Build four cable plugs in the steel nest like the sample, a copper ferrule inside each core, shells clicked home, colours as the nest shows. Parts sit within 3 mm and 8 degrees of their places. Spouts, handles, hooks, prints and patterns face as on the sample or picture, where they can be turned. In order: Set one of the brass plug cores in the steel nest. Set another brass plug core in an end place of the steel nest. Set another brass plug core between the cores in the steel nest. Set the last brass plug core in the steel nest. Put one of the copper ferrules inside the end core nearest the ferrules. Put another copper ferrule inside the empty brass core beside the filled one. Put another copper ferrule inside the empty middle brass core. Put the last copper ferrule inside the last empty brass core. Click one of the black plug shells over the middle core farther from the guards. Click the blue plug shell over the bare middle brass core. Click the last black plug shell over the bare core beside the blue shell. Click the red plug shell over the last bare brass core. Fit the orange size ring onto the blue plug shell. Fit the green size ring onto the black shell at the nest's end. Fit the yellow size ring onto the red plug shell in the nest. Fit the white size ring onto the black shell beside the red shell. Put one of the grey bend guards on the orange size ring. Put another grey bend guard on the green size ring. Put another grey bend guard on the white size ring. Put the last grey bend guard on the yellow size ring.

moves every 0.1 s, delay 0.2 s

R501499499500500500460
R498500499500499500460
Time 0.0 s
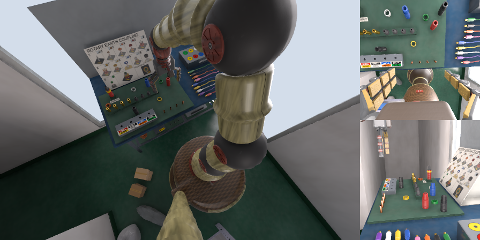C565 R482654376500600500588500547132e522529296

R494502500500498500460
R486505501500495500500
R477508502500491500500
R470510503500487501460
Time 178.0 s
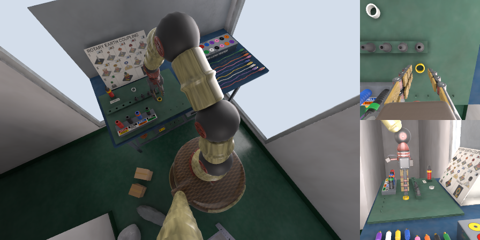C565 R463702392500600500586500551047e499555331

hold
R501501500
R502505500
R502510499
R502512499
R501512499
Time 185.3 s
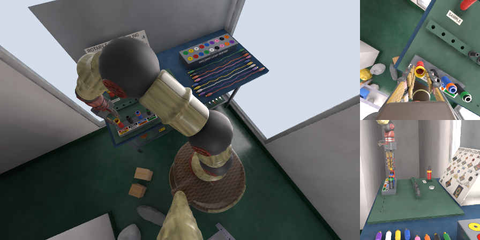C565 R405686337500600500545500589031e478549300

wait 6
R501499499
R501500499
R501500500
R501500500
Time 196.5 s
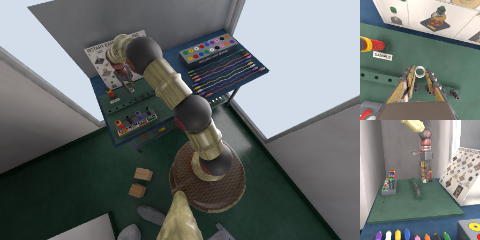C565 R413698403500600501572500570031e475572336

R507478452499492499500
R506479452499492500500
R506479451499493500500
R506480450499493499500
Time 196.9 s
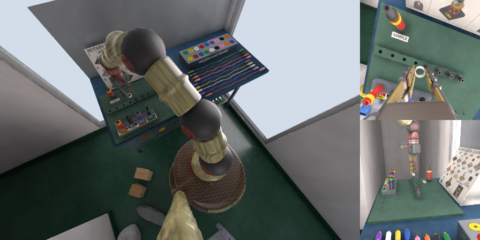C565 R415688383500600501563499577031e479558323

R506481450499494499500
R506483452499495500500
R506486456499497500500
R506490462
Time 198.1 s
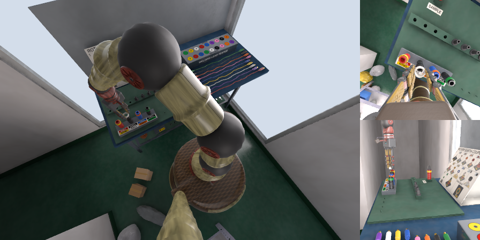C565 R419680345500600500553500585031e488544301

hold
hold
hold
hold
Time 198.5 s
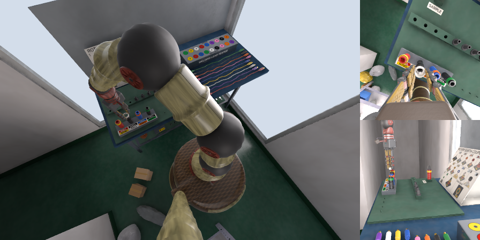C565 R419681345500600500553500585031e488544301

hold
R502503500500500501500
R502508501
R501510501500500501500
R501507500
R501503499
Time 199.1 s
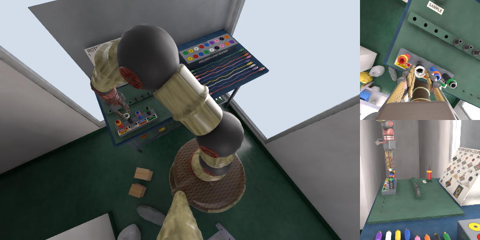C565 R419683345499600500553500585031e487545302

R502501499
Re495499503
hold
hold
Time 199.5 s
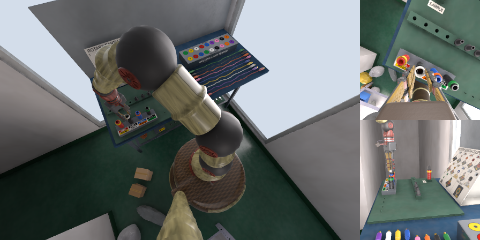C565 R419685345499600500553500585031e486546303

hold
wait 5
R502499499
R502500499
R501500499
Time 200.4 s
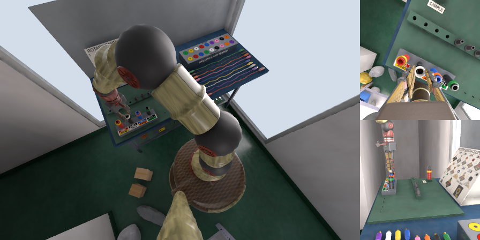C565 R419685345499600500553500585031e486545303

R501500499
hold
hold
hold
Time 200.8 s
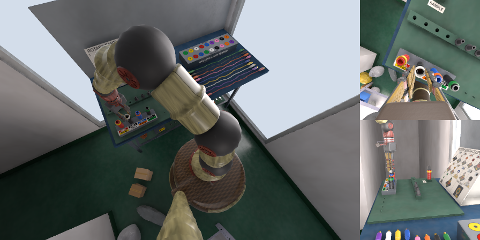C565 R419686345499600500553500585031e485546303

R502503500
R501507500
R501510500
R502510499
R502509499
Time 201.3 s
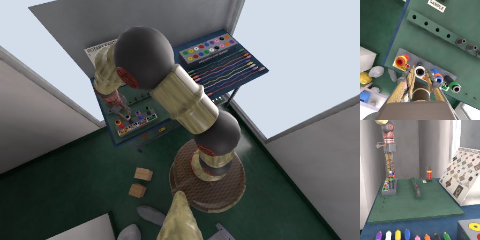C565 R418688345499600500553500585031e485546303

R503508499
R503508498
R504510498
R504512498500500500500
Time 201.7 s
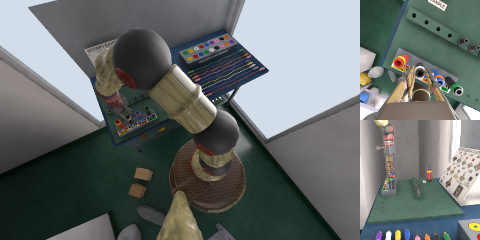C565 R418691345499600501553500585031e483548304

R504513498
R504514498
R504513498
R504509498
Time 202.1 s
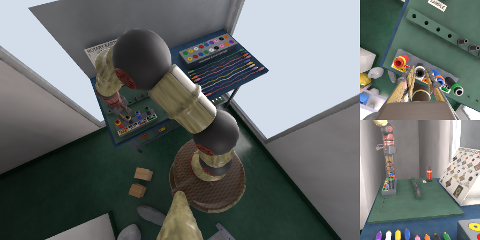C565 R418691346498600501553500585031e482548305

R503505499
R502501499
R502499499
R502498499
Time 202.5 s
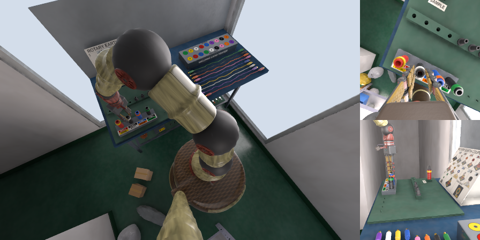C565 R418691345498600501553500585031e483548305

hold
hold
hold
R502498499500500500511
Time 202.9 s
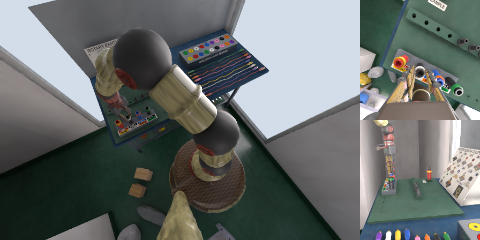C565 R419691345499600501553500585031e484547304

hold
hold
hold
hold
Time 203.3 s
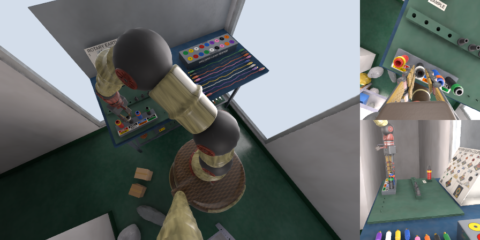C565 R419691345499600501553500585033e484547304

hold
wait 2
R502495500500500500489
R502491500
R501486500
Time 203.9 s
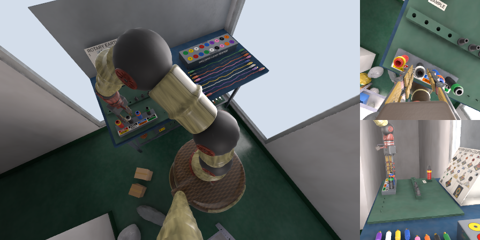C565 R419691345499600501553500585042e484547304

R501482500
R502477505500497500500
R505475512500494500500
R509482526500490500500
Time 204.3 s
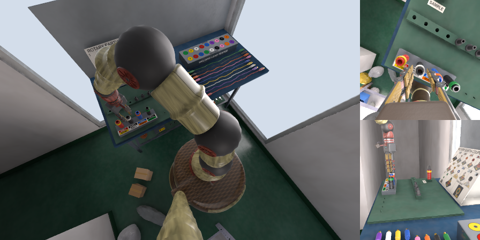C565 R419686345499600501553500585040e486545303

R512492539500487500500
R512502545500484499500
R512508544500483499500
R512512542500483499500
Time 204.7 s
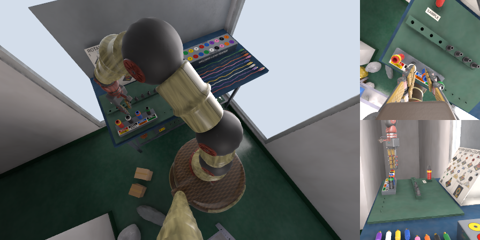C565 R421679355498600500541500591031e489544306

R512513541501483500500
R513516542501483500500
R513518543501485500500
R512520542501488500500
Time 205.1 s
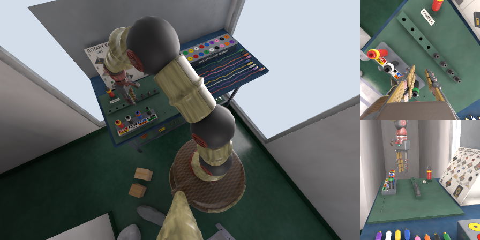C565 R426684373500600499517501598031e487550316

R511521539501492500500
R509522530501496500500
R507521521
R504520510502500500500
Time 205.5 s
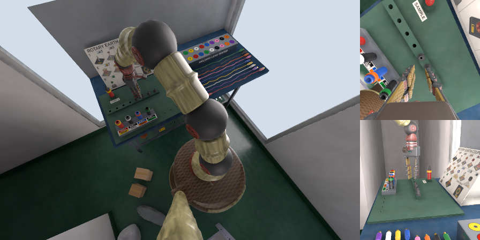C565 R431694392500600499499501600031e485560330

R502518503
R501514498
R501509499
R501504499
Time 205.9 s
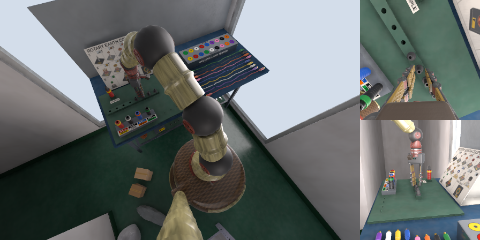C565 R432702396500600500498500600031e484564333

hold
hold
hold
hold
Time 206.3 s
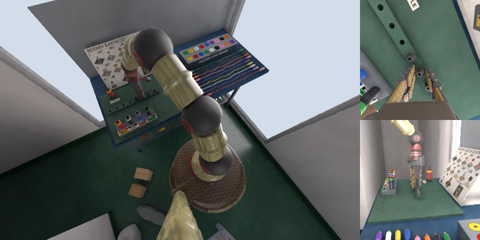C565 R432705396500600500498500600031e483566334

hold
hold
R502498500500500500478
R502497499
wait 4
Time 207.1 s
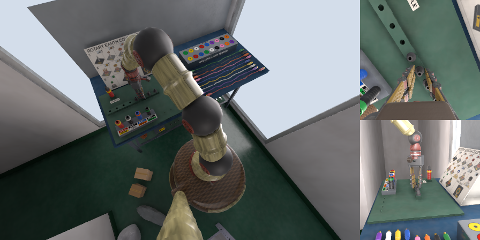C565 R432705396500600500498500600029e483566334

hold
hold
R501495500
R501492500
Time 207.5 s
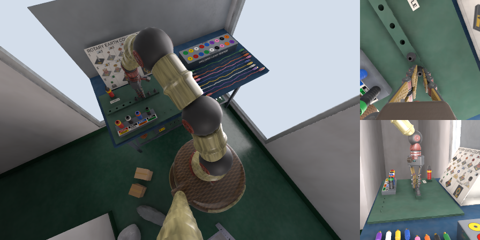C565 R432705396500600500498500600015e483566334

R501487500
R502484498500500501500
R502479493500503502500
R502475487500507502500
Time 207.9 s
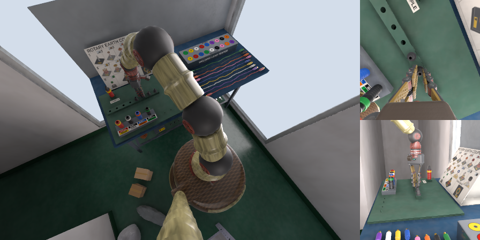C565 R432702396500600500498500600015e484564333

R502473479500511503500
R503473473500514504500
R503475471500516505500
R503477472500517505500
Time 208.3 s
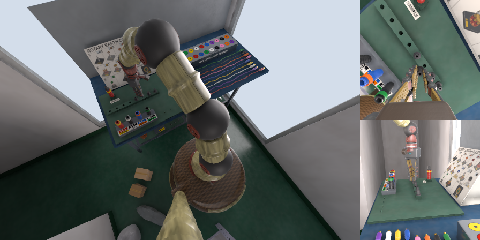C565 R433692389496600501510499599015e488557327

R503480473500516504500
R502481474501516504500
R503481472501516505500
R503480470501516505500
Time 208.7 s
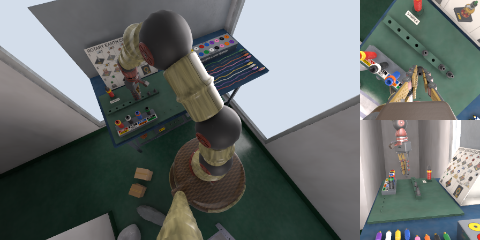C565 R433683377490599505537499593015e495545314

R504479467502516504500
R503478465502515503500
R503481464501511503500
R503485467500507502500
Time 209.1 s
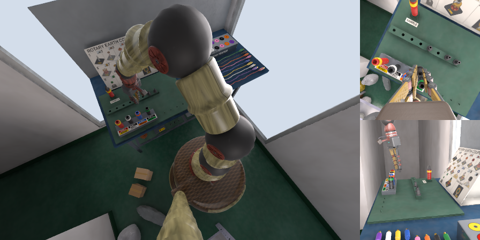C565 R434676365485598511555499584015e501540305

R503493474
R502501482
R502507491
R502508497
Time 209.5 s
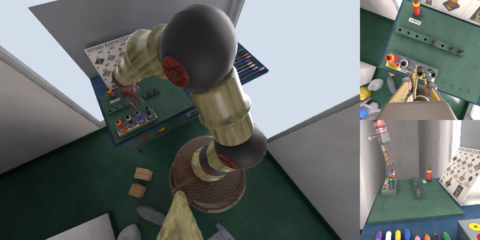C565 R434671353484598513562500578015e507535295

R501505499
R502503499
hold
hold
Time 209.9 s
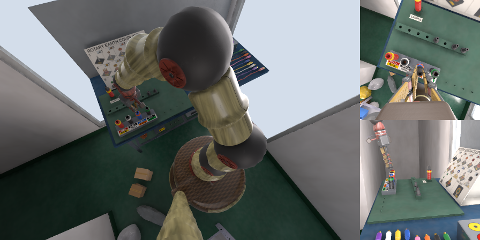C565 R434675352484598512562500578015e506535295

R501498500
hold
hold
hold
hold
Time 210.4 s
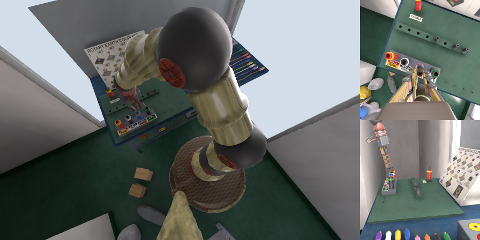C565 R434675352484598512562500578015e506536295

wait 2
R501505499501500501500
R501512498502500501500
R502513498
R502509499
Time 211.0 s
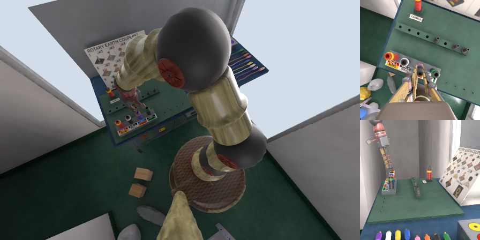C565 R434677352484598513562500578015e505536295

R502505500
R502502500
R502500499499500499500
R502500499498500497500
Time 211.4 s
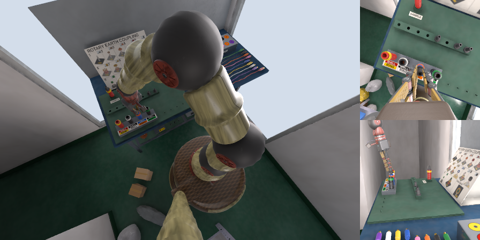C565 R434681351484598514562499578015e503537297

R500500501495500493500
R498499502492500490500
R497500503492500491500
R498501503495500493500
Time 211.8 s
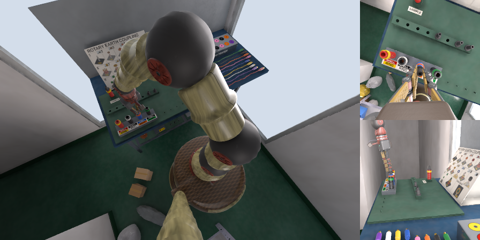C565 R434681352490599509562499579015e500538299

R500500501497500496500
hold
R502499499
hold
